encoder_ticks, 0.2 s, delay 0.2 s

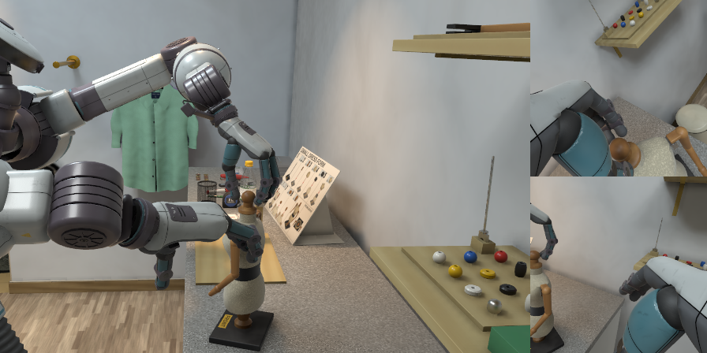R joints -18 97 42 98 139 -44 -22, 679 -446 324, 9 52 -85, 88 35 31, 119, tips 21 -14 152, 30 130 154, 6 130 155. L joints 139 22 -104 102 80 -66 71, 712 -109 340, -1 -1 -100, -97 24 1, 37, tips 22 -29 153, 34 -86 155, 9 -86 154. Torso joints 495. Base. Camera 804 -1164 660, -5 97 -25, 100 7 5
1838,3157,2524,3161,3633,1543,1794,119,21,-14,152,30,130,154,6,130,155,3627,2295,863,3205,2961,1293,2859,37,22,-29,153,34,-86,155,9,-86,154,495,0,0,2048

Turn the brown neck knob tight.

1841,3157,2525,3162,3632,1542,1797,119,21,-14,152,30,130,154,6,130,155,3668,2149,818,3103,3037,997,3344,37,21,-30,153,33,-86,155,9,-86,154,494,0,0,2048
